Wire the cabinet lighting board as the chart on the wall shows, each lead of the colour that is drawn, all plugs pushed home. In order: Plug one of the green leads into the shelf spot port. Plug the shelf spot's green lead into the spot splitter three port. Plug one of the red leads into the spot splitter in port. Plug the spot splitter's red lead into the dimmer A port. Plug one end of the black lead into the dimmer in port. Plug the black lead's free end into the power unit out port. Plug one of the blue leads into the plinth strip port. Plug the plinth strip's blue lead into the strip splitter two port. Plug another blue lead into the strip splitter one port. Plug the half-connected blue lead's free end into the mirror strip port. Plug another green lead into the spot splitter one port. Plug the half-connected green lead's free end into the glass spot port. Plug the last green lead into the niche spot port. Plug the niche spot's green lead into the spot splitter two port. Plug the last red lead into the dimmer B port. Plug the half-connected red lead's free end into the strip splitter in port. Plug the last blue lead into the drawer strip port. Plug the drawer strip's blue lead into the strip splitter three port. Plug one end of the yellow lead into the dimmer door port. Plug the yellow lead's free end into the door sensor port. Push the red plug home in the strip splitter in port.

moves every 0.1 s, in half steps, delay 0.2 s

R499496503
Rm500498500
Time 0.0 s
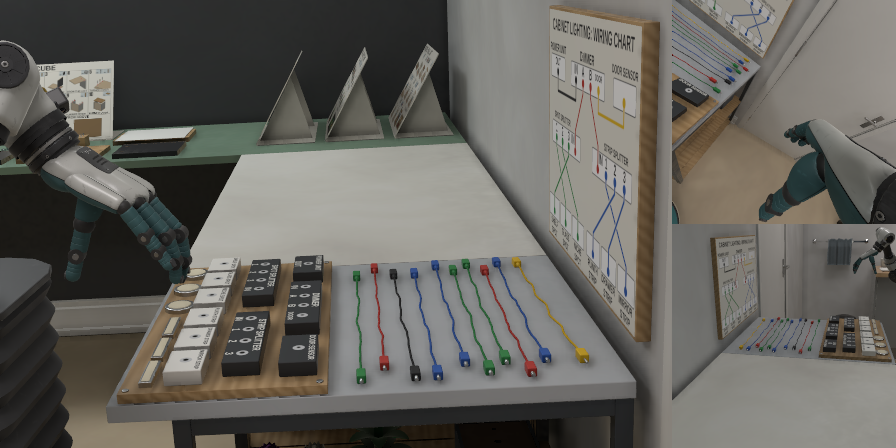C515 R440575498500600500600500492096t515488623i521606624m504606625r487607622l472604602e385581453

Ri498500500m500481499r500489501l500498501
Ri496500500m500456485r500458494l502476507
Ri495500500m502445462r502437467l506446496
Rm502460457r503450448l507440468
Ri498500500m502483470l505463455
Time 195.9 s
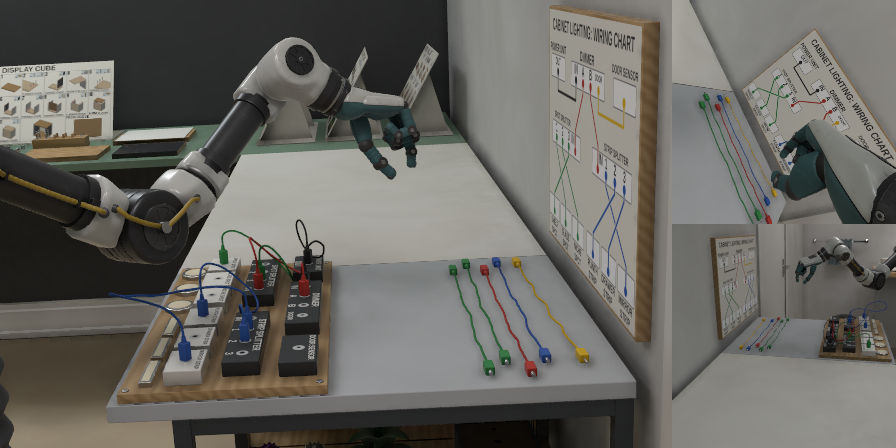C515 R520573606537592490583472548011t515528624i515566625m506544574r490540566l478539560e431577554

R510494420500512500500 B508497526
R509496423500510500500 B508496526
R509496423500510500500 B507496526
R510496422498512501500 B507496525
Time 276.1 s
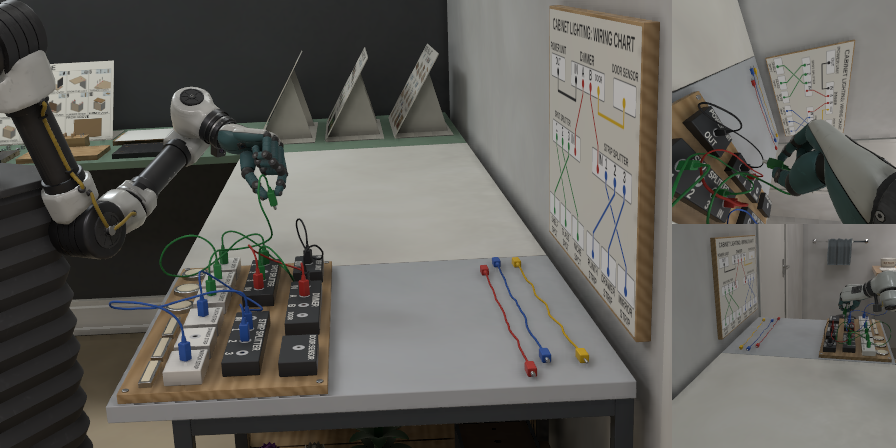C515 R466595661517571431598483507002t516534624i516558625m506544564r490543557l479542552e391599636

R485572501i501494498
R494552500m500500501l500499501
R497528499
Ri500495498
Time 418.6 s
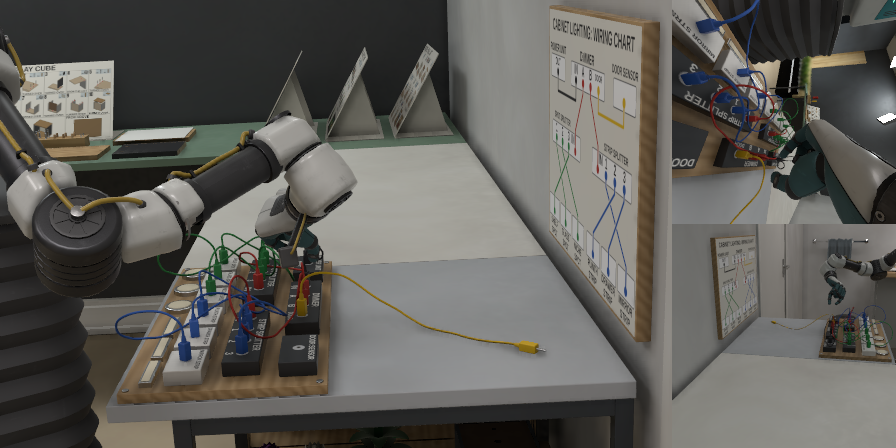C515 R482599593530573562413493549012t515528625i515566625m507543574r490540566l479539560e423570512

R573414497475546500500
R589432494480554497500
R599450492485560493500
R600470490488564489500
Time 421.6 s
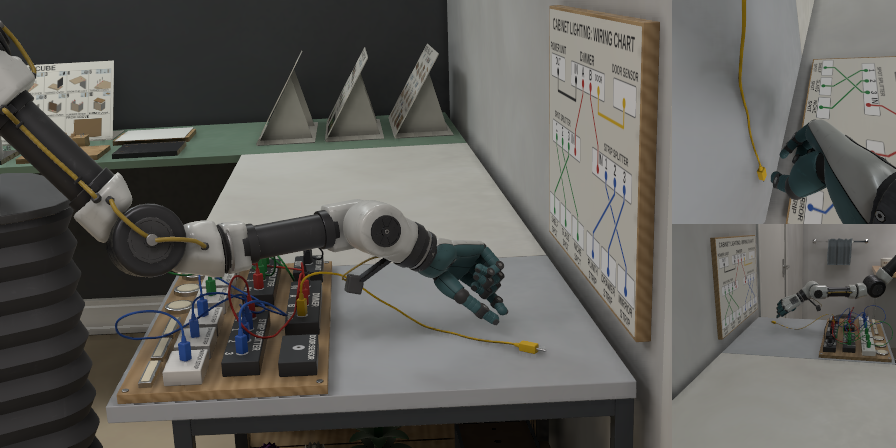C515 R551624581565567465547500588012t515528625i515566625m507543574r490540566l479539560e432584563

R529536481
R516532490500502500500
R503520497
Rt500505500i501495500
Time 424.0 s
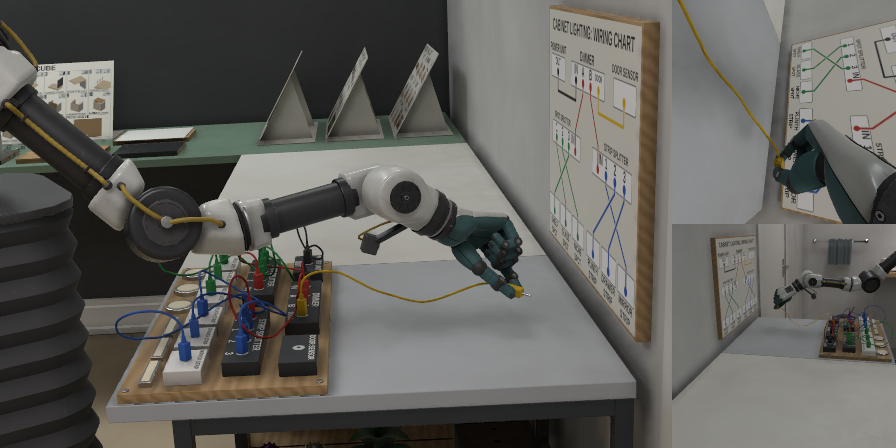C515 R555610578555578471556492583001t515535625i516558626m507544564r490541558l479540552e438579559

R448404486543492525500i503484494r499501499
R440420485540490524500r500501499
R431438484535488526500r500501499
R424450484532488529500i501484494
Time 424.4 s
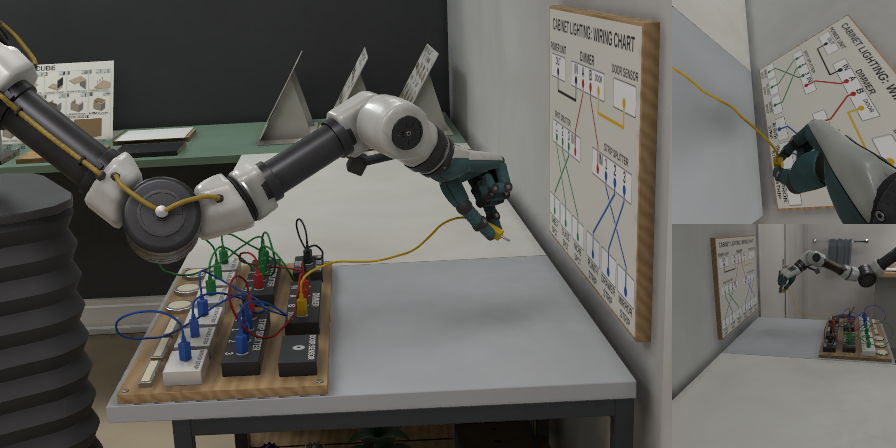C515 R547588576542591495557478579001t515536624i517558626m507545563r490542556l478541551e440573544

R418464485529488534500
R412474487526488537500
R406484487522488543500
R401492484519488546500
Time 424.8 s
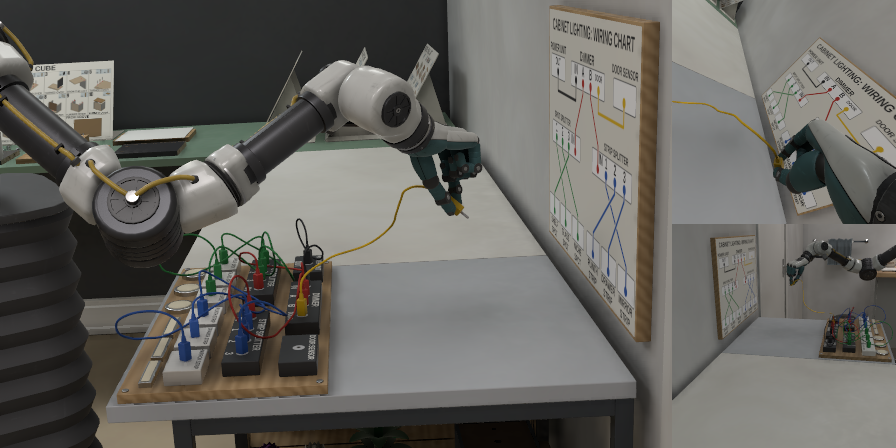C515 R533579574525595517556471578001t514535625i516558626m507545563r490543556l478541551e437566524

R397500484516488550500
R395508484512488551500t504516494
R393522485510490552500
R393540485512490551500
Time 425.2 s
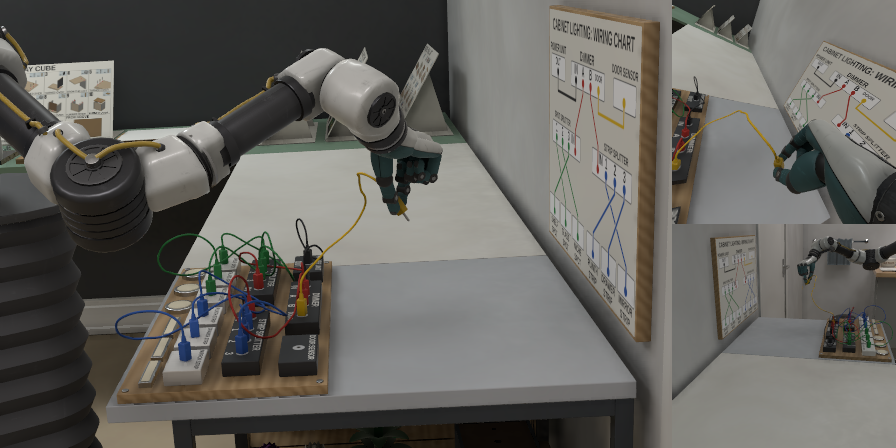C515 R514578572496596529557478579001t514535625i516558626m507545563r490543556l478541551e432554507

R402568486514494546500
R414592486518498538500
R434608487517500530500
R452610490514500522500
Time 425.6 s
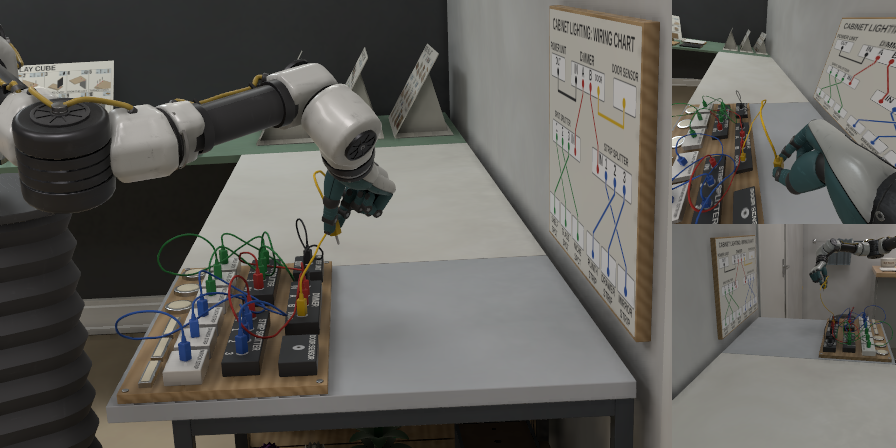C515 R493586569464587534557491582001t515535624i516558626m507545563r490543556l478541551e426542496

R469600496510498516500t502514496i502487496m500500499
R480584498506496511500t502509497i501491497
R490564501502496506500i501491497m500500501
R496548501t501508498i501492497r500500501
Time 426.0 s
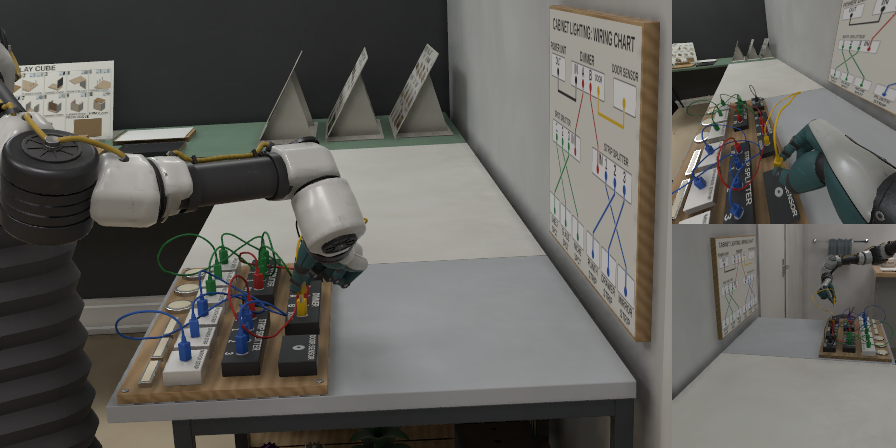C515 R482606567451576542558492581001t515535624i516558626m507545563r490543556l478541551e421553498

R499526503t501510497i501491497l500500501
Rt501509498i501492498m500500501
R498498501r500500501
hold
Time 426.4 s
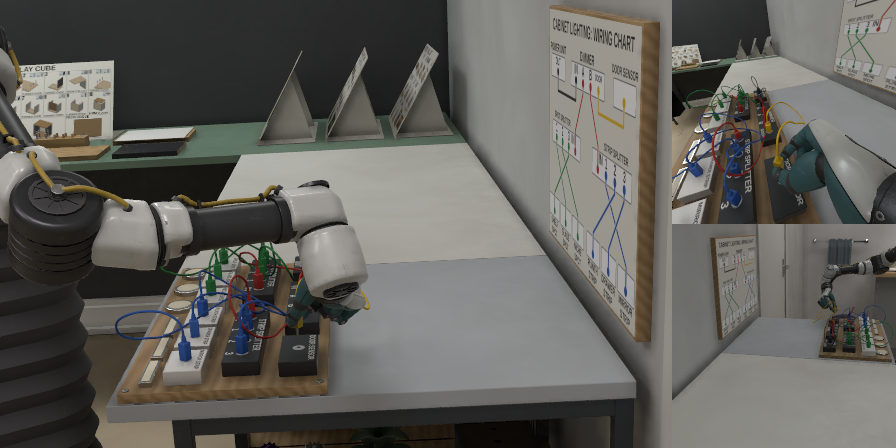C515 R481617567448574542557493582002t516535624i516558626m507545564r490543557l478541551e420564504

Rm500500501
hold
hold
hold
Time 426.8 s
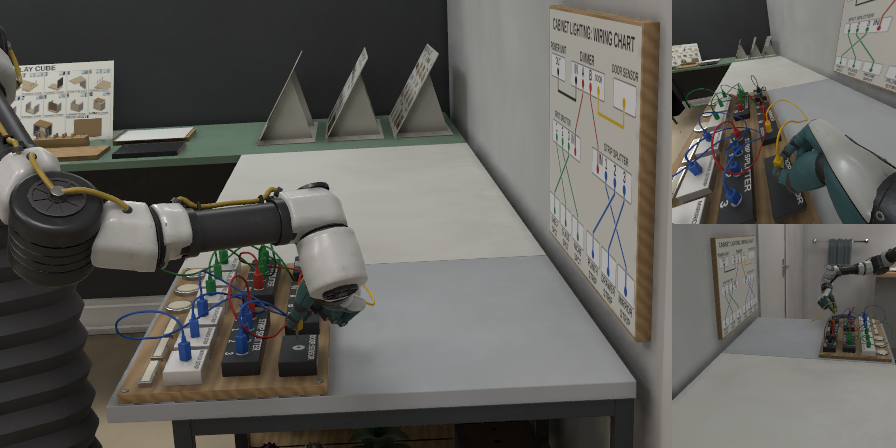C515 R481617567448574542557493582001t516536625i515559627m507545565r490543558l478541552e420564504

hold
hold
R499502498506500494500
R498508494511500490500
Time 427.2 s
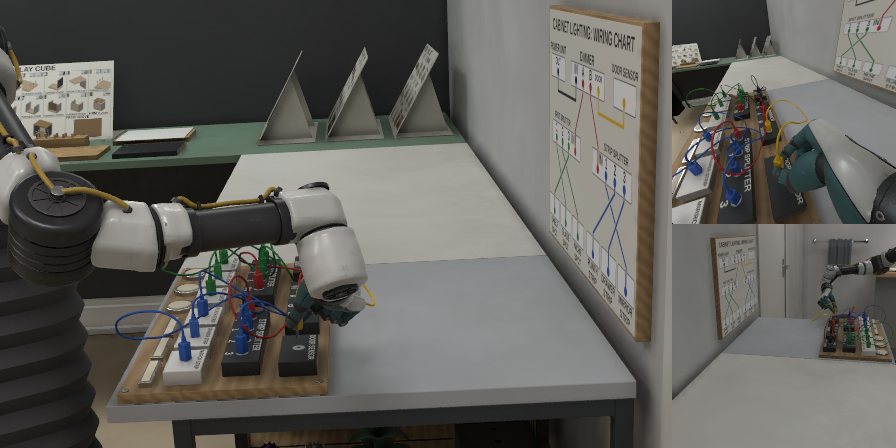C515 R481617567448574542557493582001t516536625i515559627m507545565r490543558l478541552e420564504

R496510495510500492500
R497506499t500508498i502490497
R498504501
R499502503
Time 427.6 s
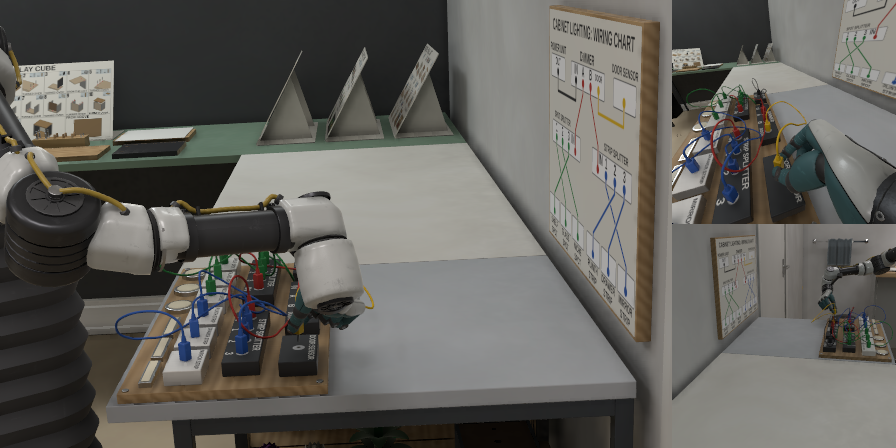C515 R481618567451574546556486582001t516536625i515559627m507545565r490543558l478541552e419563503

R497502503
R499502503
R498504501
R498504501
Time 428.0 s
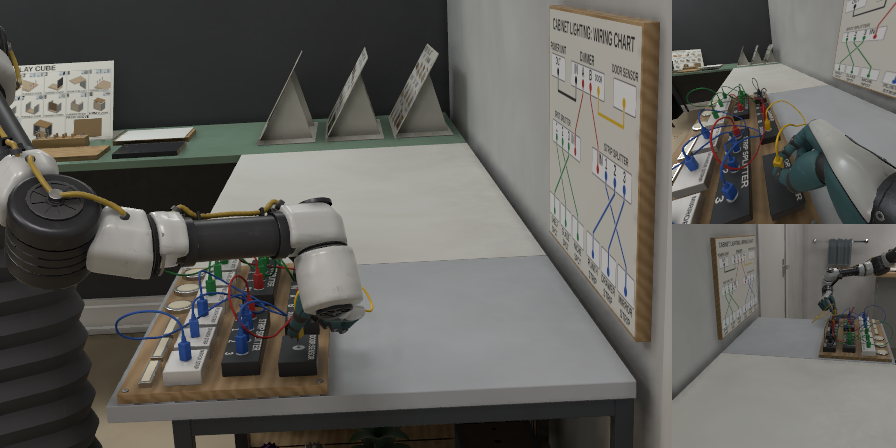C515 R481619567451574546556486582002t515535625i516559626m507545565r490543558l478541552e419564504

R498504501
R498504501
hold
Rt500510497i501490497l501500500
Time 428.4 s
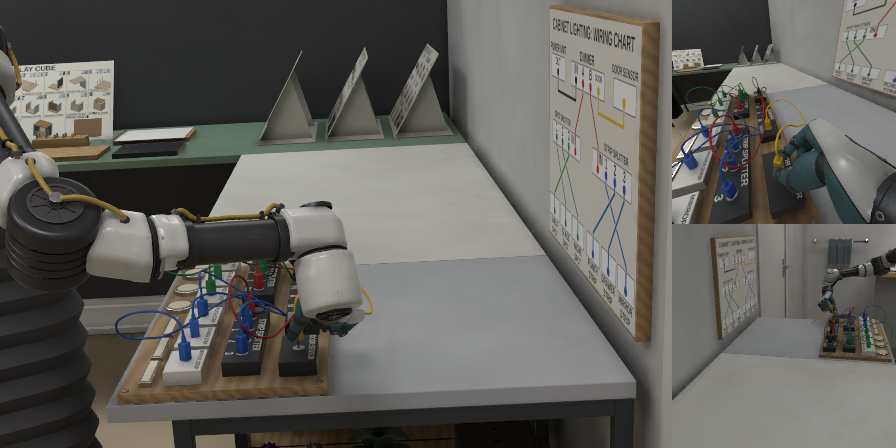C515 R481621567451574546556486582002t516535625i516558626m507545565r490543558l478541552e419565504

Rt500512496i501488496m500500499r500500499
Rt501513495i502487495m500500498l500500499
Rt500514495i502485495
Rt501515495i503484494r500501499
